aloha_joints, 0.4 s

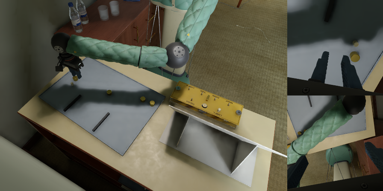R joints 115 35 -94 101 -68 96 -113, 736 -84 1364, 0 0 -100, 0 -100 0, 110. L joints 63 5 -70 76 60 -99 68, 818 -177 930, -1 0 -100, 7 -100 0, 25. Torso joints 773. Camera 1184 457 1660, -49 -30 -82, -53 85 1
[1.108, 0.091, -1.226, 1.329, 1.042, -1.721, 1.186, 0.23, 2.007, 0.609, -1.645, 1.768, -1.195, 1.672, -1.976, 1.00, 0.773]

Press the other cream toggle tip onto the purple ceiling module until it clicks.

[1.115, -0.016, -1.236, 1.174, 1.010, -1.672, 1.151, 0.23, 2.007, 0.606, -1.645, 1.768, -1.195, 1.672, -1.974, 1.00, 0.773]
